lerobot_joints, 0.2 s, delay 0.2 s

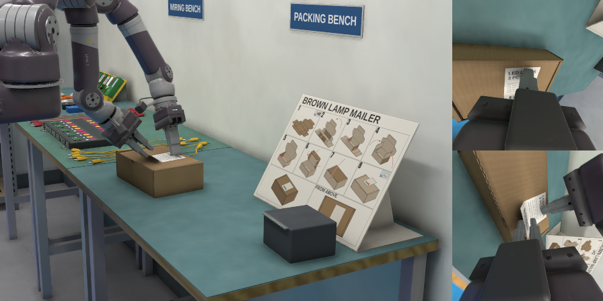R joints -45 37 57 85 48 -44 -92, 426 10 108, 70 -3 -71, 71 -2 70, 13. L joints -11 68 9 74 47 34 -31, 518 6 92, -2 -41 -91, -2 -91 41, 0. Torso joints 832. Base. Camera -365 -1502 546, 56 79 -25, 82 -57 0
{"right_j1.pos": -44.5, "right_j2.pos": 37.1, "right_j3.pos": 56.6, "right_j4.pos": 85.1, "right_j5.pos": 47.7, "right_j6.pos": -44.0, "right_j7.pos": -91.7, "right_grip.pos": 14, "left_j1.pos": -11.3, "left_j2.pos": 67.8, "left_j3.pos": 9.2, "left_j4.pos": 74.2, "left_j5.pos": 46.7, "left_j6.pos": 33.8, "left_j7.pos": -30.6, "left_grip.pos": 0, "t1.pos": 831.9, "forward.pos": 0.0, "left.pos": 0.0, "turn_left.pos": 0.0}

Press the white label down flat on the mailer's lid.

{"right_j1.pos": -45.0, "right_j2.pos": 30.8, "right_j3.pos": 59.9, "right_j4.pos": 91.3, "right_j5.pos": 45.5, "right_j6.pos": -46.4, "right_j7.pos": -87.9, "right_grip.pos": 21, "left_j1.pos": -11.4, "left_j2.pos": 68.3, "left_j3.pos": 9.1, "left_j4.pos": 73.9, "left_j5.pos": 46.5, "left_j6.pos": 33.8, "left_j7.pos": -30.3, "left_grip.pos": 2, "t1.pos": 831.6, "forward.pos": 0.1, "left.pos": -0.1, "turn_left.pos": 0.0}
